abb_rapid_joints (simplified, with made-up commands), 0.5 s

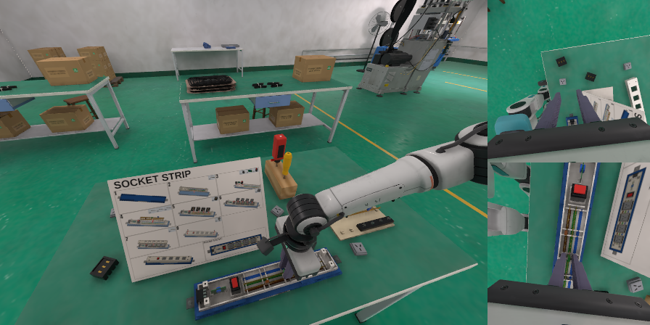R joints 94 46 -123 125 -107 64 -7, 334 -188 840, 1 0 -100, 100 0 1, 16. L joints 116 75 -92 119 108 -107 -43, 349 340 1107, 0 0 -100, 100 1 0, 40. Torso joints 406. Base. Camera 154 -21 1388, 77 -19 -61, -24 -97 0
T_ROB_R: MoveAbsJ [93.8,45.7,-122.8,125.4,-106.8,64.2,-7.2], v10, fine, tool0;
T_ROB_R: g_MoveTo 15.7;
T_ROB_L: MoveAbsJ [115.7,75.0,-91.6,119.2,107.8,-106.7,-42.6], v10, fine, tool0;
T_ROB_L: g_MoveTo 39.7;
Set_torso [405.6];
Set_base [0.0,0.0,0.0];

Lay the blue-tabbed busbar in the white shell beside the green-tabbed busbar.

T_ROB_R: MoveAbsJ [98.7,50.5,-122.2,127.2,-102.0,66.3,-12.3], v80, fine, tool0;
T_ROB_R: g_MoveTo 20.7;
T_ROB_L: MoveAbsJ [115.5,75.2,-91.7,119.5,107.5,-106.3,-42.6], v10, fine, tool0;
Set_torso [408.5];
